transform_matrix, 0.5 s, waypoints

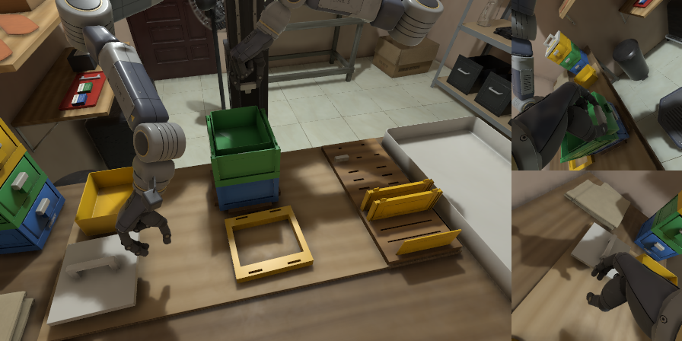R 630 -327 105, 15 22 -97, 8 -98 -20, 34, tips 15 22 124, 24 71 126, 6 71 126, -10 40 66, -21 39 59. L 282 -61 260, 10 1 -99, 0 100 1, 24, tips 15 -19 124, 15 -72 125, 7 -45 63, -10 -43 56, -22 -42 51. Base. Camera 980 -164 627, -70 12 -70, 19 98 -2
right matrix: 0.985 0.084 0.147 0.630 0.051 -0.975 0.215 -0.327 0.162 -0.204 -0.965 0.105; gripper: 0.034; thumb: 0.015 0.022 0.124; index: 0.024 0.071 0.126; middle: 0.006 0.071 0.126; ring: -0.010 0.040 0.066; little: -0.021 0.039 0.059
left matrix: -0.995 -0.004 0.102 0.282 -0.003 1.000 0.007 -0.061 -0.102 0.007 -0.995 0.260; gripper: 0.024; thumb: 0.015 -0.019 0.124; index: 0.015 -0.072 0.125; middle: 0.007 -0.045 0.063; ring: -0.010 -0.043 0.056; little: -0.022 -0.042 0.051
base: 0.000 0.000 0.000

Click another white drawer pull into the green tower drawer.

right matrix: 0.985 0.085 0.148 0.630 0.052 -0.975 0.215 -0.327 0.162 -0.204 -0.965 0.105; little: -0.022 0.039 0.059
left matrix: -0.995 -0.002 0.105 0.292 -0.002 1.000 0.001 -0.105 -0.105 0.001 -0.995 0.212; gripper: 0.009; thumb: 0.017 -0.042 0.119; index: 0.018 -0.051 0.119; little: -0.021 -0.042 0.051
